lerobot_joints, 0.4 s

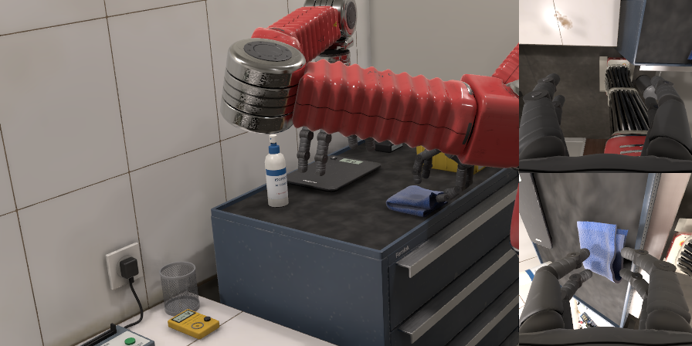R joints 102 54 -123 142 -140 72 98, 419 -205 57, 54 1 -84, -84 -4 -54, 44, tips 18 -30 147, 18 30 146, -18 30 147, -18 -30 146. L joints 109 45 -89 119 -73 96 -15, 398 165 234, 0 0 -100, 0 -100 0, 126, tips 18 74 147, 18 -74 147, -18 -74 147, -18 74 147. Torso joints 539. Camera -348 1178 629, 64 -70 -32, -75 -65 -8
{"right_j1.pos": 101.8, "right_j2.pos": 53.7, "right_j3.pos": -122.9, "right_j4.pos": 141.8, "right_j5.pos": -140.5, "right_j6.pos": 72.1, "right_j7.pos": 98.1, "right_grip.pos": 35, "right_thumb_x.pos": 18.4, "right_thumb_y.pos": -29.8, "right_thumb_z.pos": 146.6, "right_index_x.pos": 18.4, "right_index_y.pos": 30.1, "right_index_z.pos": 146.3, "right_middle_x.pos": -18.4, "right_middle_y.pos": 30.2, "right_middle_z.pos": 146.5, "right_ring_x.pos": -18.4, "right_ring_y.pos": -29.7, "right_ring_z.pos": 146.4, "left_j1.pos": 108.6, "left_j2.pos": 44.9, "left_j3.pos": -89.0, "left_j4.pos": 118.7, "left_j5.pos": -72.5, "left_j6.pos": 95.6, "left_j7.pos": -15.1, "left_grip.pos": 100, "left_thumb_x.pos": 18.4, "left_thumb_y.pos": 74.0, "left_thumb_z.pos": 146.6, "left_index_x.pos": 18.4, "left_index_y.pos": -74.1, "left_index_z.pos": 146.5, "left_middle_x.pos": -18.4, "left_middle_y.pos": -74.1, "left_middle_z.pos": 146.5, "left_ring_x.pos": -18.4, "left_ring_y.pos": 74.1, "left_ring_z.pos": 146.5, "t1.pos": 539.1}

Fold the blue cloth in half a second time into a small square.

{"right_j1.pos": 110.0, "right_j2.pos": 52.8, "right_j3.pos": -120.2, "right_j4.pos": 134.7, "right_j5.pos": -111.6, "right_j6.pos": 68.7, "right_j7.pos": 84.5, "right_grip.pos": 34, "right_thumb_x.pos": 18.4, "right_thumb_y.pos": -29.5, "right_thumb_z.pos": 146.7, "right_index_x.pos": 18.4, "right_index_y.pos": 29.5, "right_index_z.pos": 146.2, "right_middle_x.pos": -18.4, "right_middle_y.pos": 29.8, "right_middle_z.pos": 146.6, "right_ring_x.pos": -18.4, "right_ring_y.pos": -29.4, "right_ring_z.pos": 146.6, "left_j1.pos": 108.6, "left_j2.pos": 44.9, "left_j3.pos": -89.0, "left_j4.pos": 118.7, "left_j5.pos": -72.6, "left_j6.pos": 95.6, "left_j7.pos": -15.1, "left_grip.pos": 100, "left_thumb_x.pos": 18.4, "left_thumb_y.pos": 74.0, "left_thumb_z.pos": 146.6, "left_index_x.pos": 18.4, "left_index_y.pos": -74.1, "left_index_z.pos": 146.5, "left_middle_x.pos": -18.4, "left_middle_y.pos": -74.1, "left_middle_z.pos": 146.5, "left_ring_x.pos": -18.4, "left_ring_y.pos": 74.1, "left_ring_z.pos": 146.5, "t1.pos": 539.1}
